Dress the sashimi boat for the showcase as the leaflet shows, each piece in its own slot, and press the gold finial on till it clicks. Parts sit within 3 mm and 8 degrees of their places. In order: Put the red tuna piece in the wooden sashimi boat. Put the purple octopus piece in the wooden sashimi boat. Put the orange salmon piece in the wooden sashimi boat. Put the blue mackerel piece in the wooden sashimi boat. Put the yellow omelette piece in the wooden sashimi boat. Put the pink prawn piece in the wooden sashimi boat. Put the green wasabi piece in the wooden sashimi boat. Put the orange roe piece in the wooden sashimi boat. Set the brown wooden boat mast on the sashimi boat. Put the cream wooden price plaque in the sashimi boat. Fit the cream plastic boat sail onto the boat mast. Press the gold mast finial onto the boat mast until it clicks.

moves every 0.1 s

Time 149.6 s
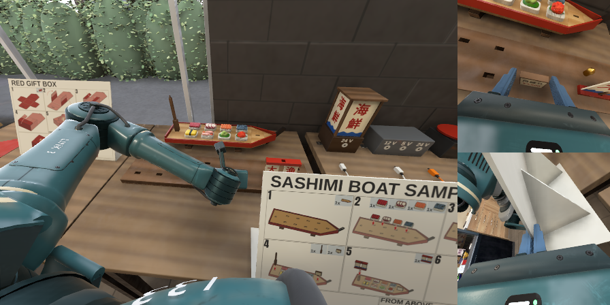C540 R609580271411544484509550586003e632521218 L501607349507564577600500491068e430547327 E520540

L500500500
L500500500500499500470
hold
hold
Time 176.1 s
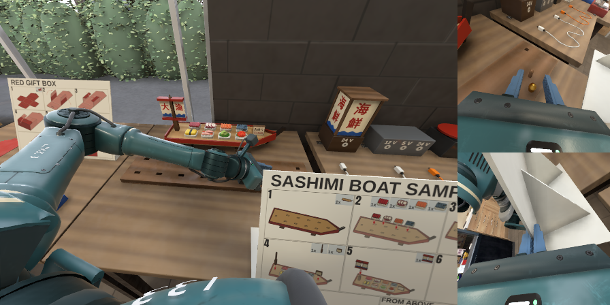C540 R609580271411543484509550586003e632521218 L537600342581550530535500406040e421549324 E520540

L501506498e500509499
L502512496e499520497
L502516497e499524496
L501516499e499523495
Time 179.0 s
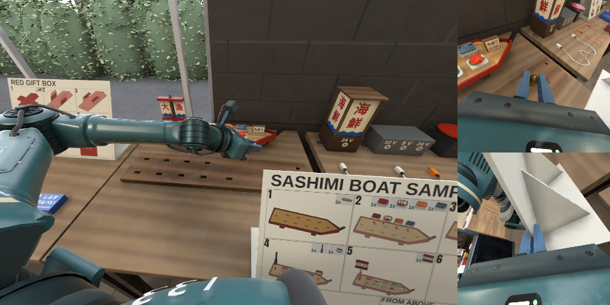C540 R609579271411544484509550586003e632521218 L520580355572550548555500416017e408546318 E520540

L459486535500484500500e478491486
L459486535500484500500e482491487
L459485535500484500500e484492488
L458485535500484500500
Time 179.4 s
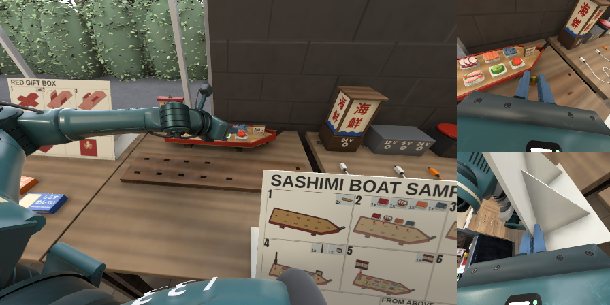C540 R609579271411544484509550586003e632521218 L502574370559550563573500432017e400542312 E520540

L459486535500484500500
L458486535500484500500
L458486534500484500500
L457485534500484500500
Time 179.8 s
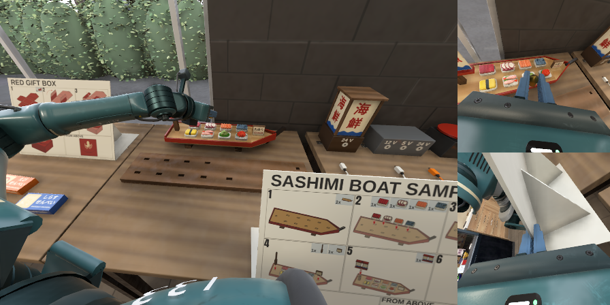C540 R609579271411544484509550586003e632521218 L484568385543550575587500451017e395541308 E520540

L459486533500484500500e497493496
L457485534501484500500
L458485533500484501500
L458486533500484501500
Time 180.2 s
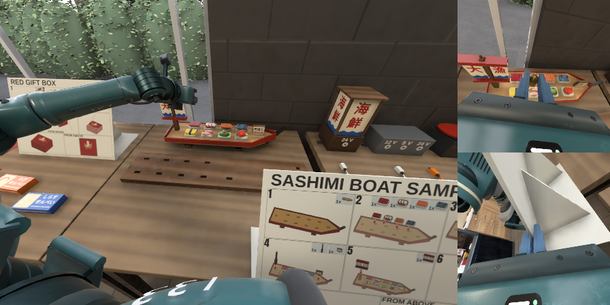C540 R609579271411544484509550586003e632521218 L466561399523551583596500473017e394539307 E520540

L463486530500486500500
L467489525500488500500
L476492517501491500500
L485495511501494500500
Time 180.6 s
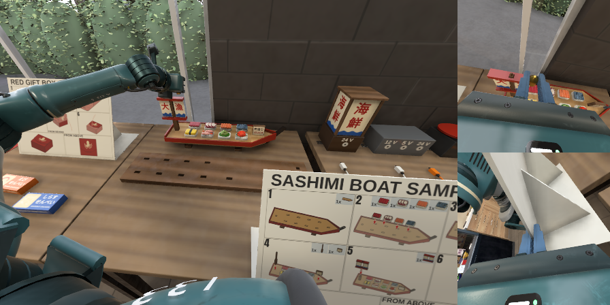C540 R609579271411543484509550586003e632521218 L453557409510550586599500488017e395538308 E520540

L493497506500497500500
hold
L500500500
hold
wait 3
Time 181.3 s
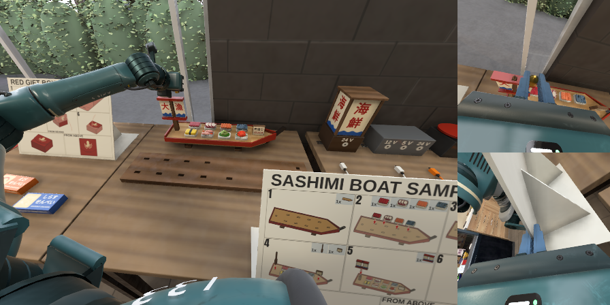C540 R609579271411543484509550586003e632521218 L452557410509550586599500490017e396538309 E520540

L494500503
L488500507
L483500509e497497497
L482500509
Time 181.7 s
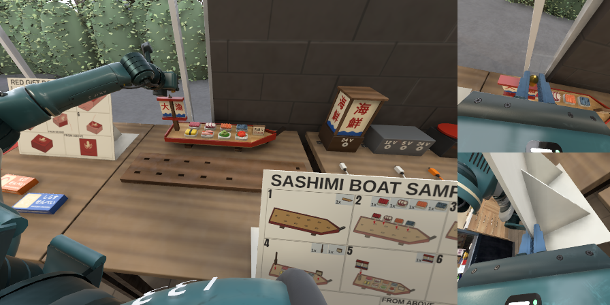C540 R609580271411543484509550586003e632521218 L446557413509551586599500490017e395538308 E520540

L485501508
L489503506
L493505503
L497505501
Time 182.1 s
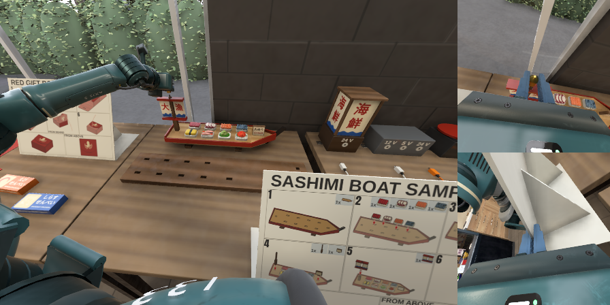C540 R609580271411543484509550586003e632521218 L442559415509550586599500490017e394538307 E520540

L500504500
hold
hold
L500500500
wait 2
L500501500
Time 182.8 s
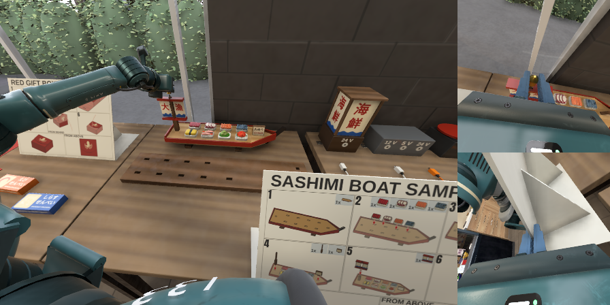C540 R609580271411543484509550586003e632521218 L442560415509550586599500490017e394539307 E520540

L500504500
L500505500
L500506500
L500506500
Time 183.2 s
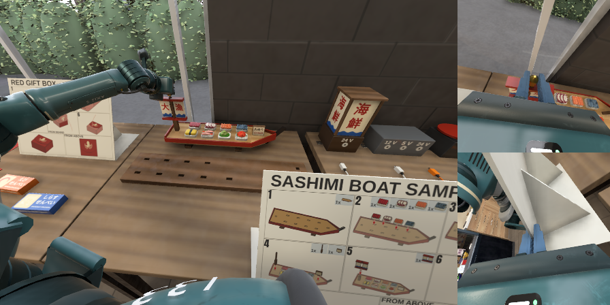C540 R609580271411543484509550586003e632521218 L442562415509550586599500490017e394539307 E520540

L500506500
L500505500
L499505500
L499507500
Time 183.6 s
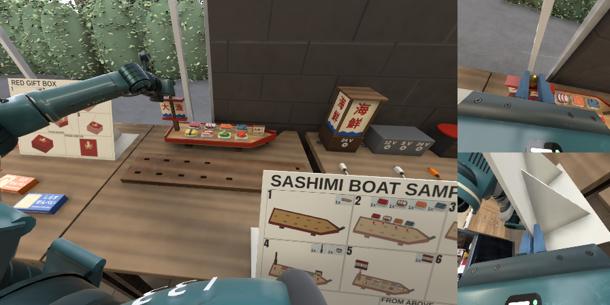C540 R609580271411544484509549586003e632521218 L442563415509549586599500490017e394540307 E520540

L499508500
L499510501
L499512501
L499514501
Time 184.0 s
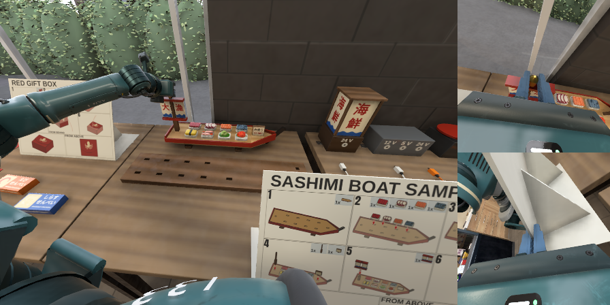C540 R609580271411544484509549586003e631521218 L442563415509548587599500490017e394540307 E520540

L499515500
L500502501500500500500
L499502501498500500500
hold
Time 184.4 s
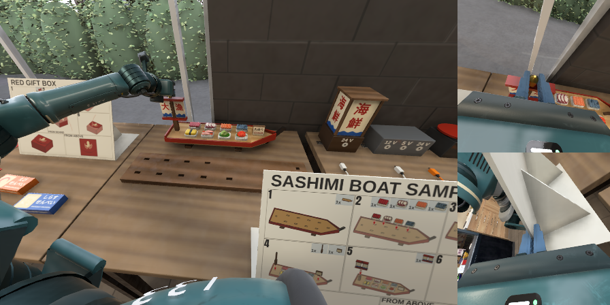C540 R609580271411543484509550586003e632521218 L442563415509549587599500489017e394540307 E520540

hold
hold
hold
R500500500 L500498500499499500500
L500495500
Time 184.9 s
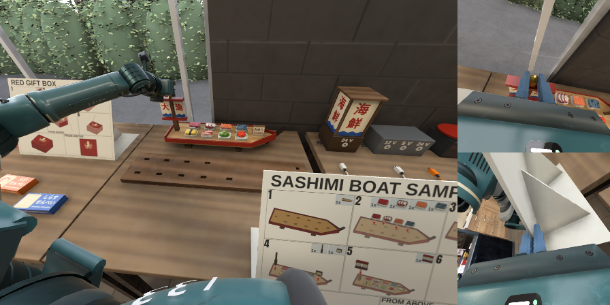C540 R609580271411543484509550586003e632521218 L442563415508550586600501490017e394540307 E520540

L500495500499500500500
L500497500
hold
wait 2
L500501500
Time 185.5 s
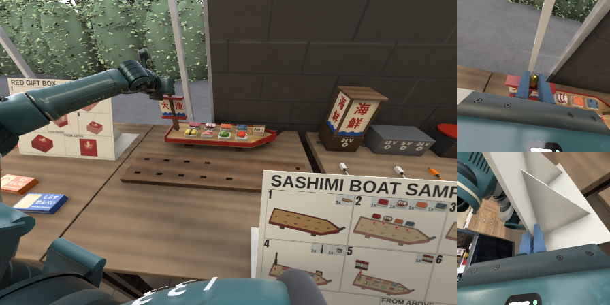C540 R609580271411543484509550586003e632521218 L442562415508550586600500490017e394539307 E520540

L500502500
L500503500
L500503500
hold
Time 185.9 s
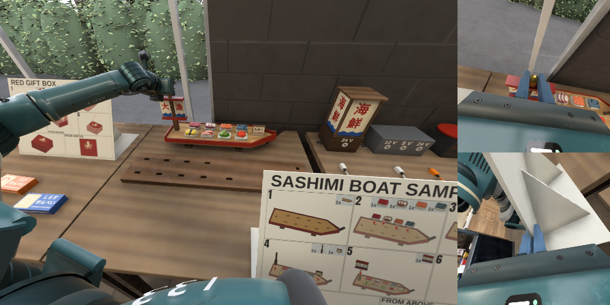C540 R609580271411543484509550586003e632521218 L442563415508551586599500490017e394540307 E520540

hold
hold
L500500500500500500518
hold
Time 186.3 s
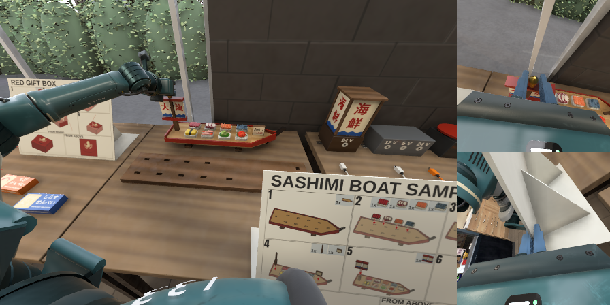C540 R609580271411543484509550586003e632521218 L442563415508551586599501490027e394540307 E520540

hold
hold
hold
hold
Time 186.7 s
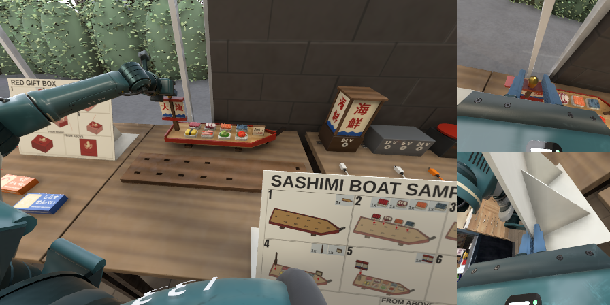C540 R609580271411543484509550586003e632521218 L442563415508551586599501490035e394540307 E520540

hold
hold
hold
R492499506 L500492496
R484499512 L499483491
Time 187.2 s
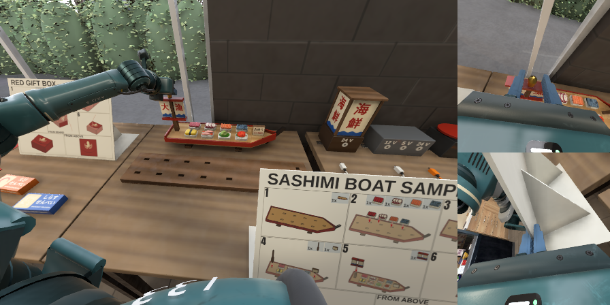C540 R607580272411543484509550586003e631521219 L442560414509550586599500490035e394540307 E520540

R475500517 L498477487
R470500521 L497477482
R467500523 L497478475
R467499523500500500500 L496482468
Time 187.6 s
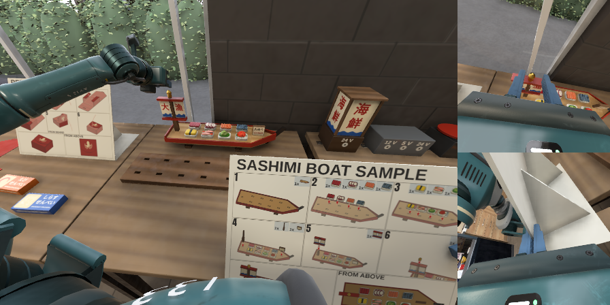C540 R594580281411543484509550586003e630519225 L441551404508550586599501490035e390538303 E520540

R467500523 L496484464
R467500523 L496486465500500500500
R466500523500500500500 L497489473
R466500521 L498494483
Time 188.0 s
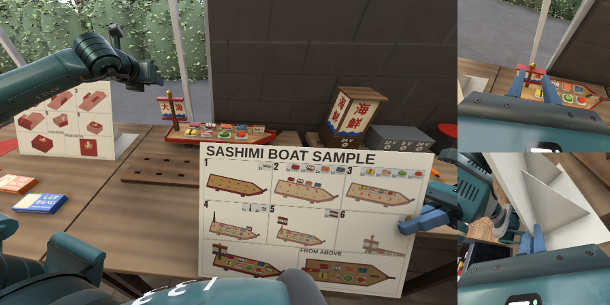C540 R579580291411543484509550586003e627517235 L440545391508550586599501490035e384538295 E520540

R464500519 L500498492
R464501515 L500500498
R463501512500500500500e489492519 L500500500
R461501509e489493519
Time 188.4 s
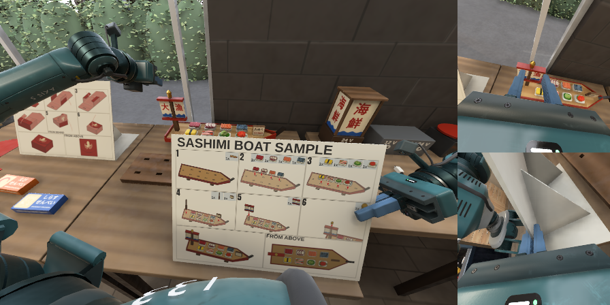C540 R563580297411543485509549586003e623515243 L440545390508550586599500490035e383538293 E520540

R460501506
R461501505
R462501504
R463501503
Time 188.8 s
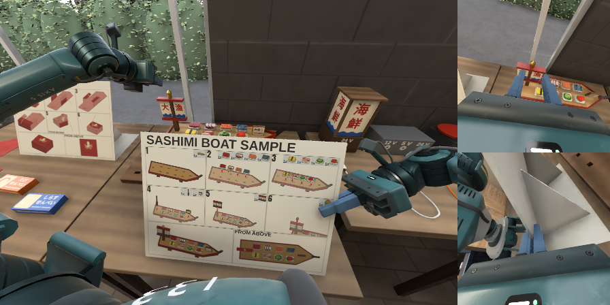C540 R546581299411543485509550586003e619514250 L440545390508550586599500490035e383538293 E520540

R472502502
R481502502
R491502501
hold
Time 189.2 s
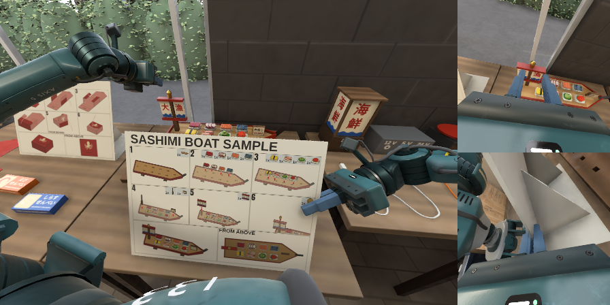C540 R539581300411543484509550586003e617514254 L440545390508550586599500490035e383538293 E520540

R500502499
hold
R500500500500500501500
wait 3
R500500500500500500522
hold
hold
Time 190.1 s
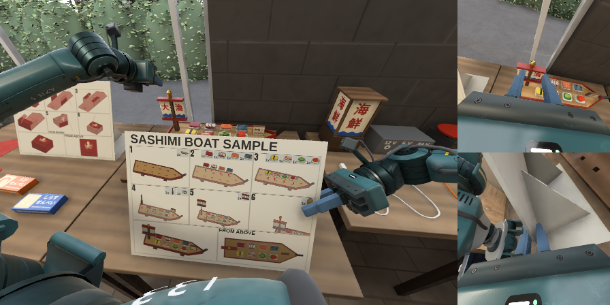C540 R539581300411543484509550586016e617514254 L440545390508550586599500490035e383538293 E520540

hold
R501500500500500500525
R506500500500500499500
R513499500
